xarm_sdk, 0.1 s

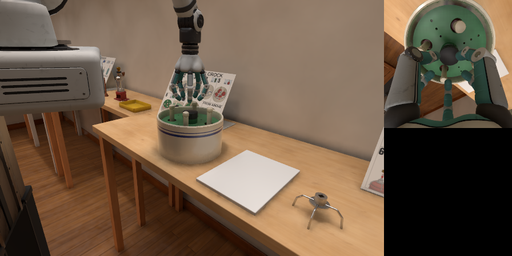R 455 315 1079, 0 0 -100, 30 -96 0, 61, tips 0 -38 146, 36 -12 147, 23 31 146, -22 31 147, -37 -12 147. Base. Camera 170 -446 1269, 34 87 -36, 93 -36 2
arm.set_servo_cartesian([455.0, 315.3, 1079.1, -179.8, -0.1, 17.2])
arm.set_gripper_position(326)
arm.move_thumb(0.0, -38.2, 146.4)
arm.move_index(36.1, -12.1, 146.6)
arm.move_middle(22.9, 30.7, 146.3)
arm.move_ring(-22.3, 31.2, 146.8)
arm.move_little(-36.6, -11.6, 146.5)
base.move(0.0, 0.0, 0.0)

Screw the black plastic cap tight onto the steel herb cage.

arm.set_servo_cartesian([435.9, 307.5, 1121.2, -179.8, 0.1, 17.2])
arm.set_gripper_position(325)
arm.move_thumb(0.0, -38.3, 146.4)
arm.move_index(36.0, -12.0, 146.6)
arm.move_middle(23.6, 30.2, 146.5)
arm.move_ring(-22.5, 31.3, 146.8)
arm.move_little(-36.8, -11.0, 146.4)
base.move(0.1, 0.0, 0.0)
